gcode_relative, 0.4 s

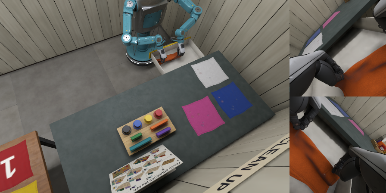R 593 -122 747, -4 0 -100, 100 0 -4, 0, tips 11 46 119, 20 38 121, 4 53 123. L 621 60 756, -5 0 -100, -100 0 5, 0, tips 15 -35 123, 21 -47 125, 5 -43 124. Base. Camera 1341 -802 2016, -34 24 -91, 48 88 6

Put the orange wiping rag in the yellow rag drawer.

T1 G91 G1 X17.2 Y-0.3 Z-16.6 A-0.1 B-1.2 C0.0 S0.0
T2 G91 G1 X18.5 Y-0.3 Z-19.3 A-0.3 B-1.5 C0.0 S0.0
